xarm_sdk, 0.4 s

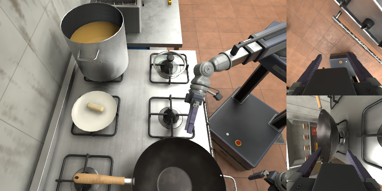R 727 -221 143, 77 45 -46, -39 -23 -89, 80. L 647 118 16, 0 0 -100, 0 -100 0, 80. Camera 1019 -154 826, -34 -38 -86, -73 68 -1
right.set_servo_cartesian([727.2, -221.4, 142.7, -117.1, -0.1, -59.9])
right.set_gripper_position(850)
left.set_servo_cartesian([647.0, 118.3, 15.7, -179.9, 0.1, 0.1])
left.set_gripper_position(850)

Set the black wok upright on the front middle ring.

right.set_servo_cartesian([751.5, -204.1, 124.4, -122.1, 0.0, -59.9])
left.set_servo_cartesian([647.0, 118.3, 15.6, -179.9, 0.0, 0.0])
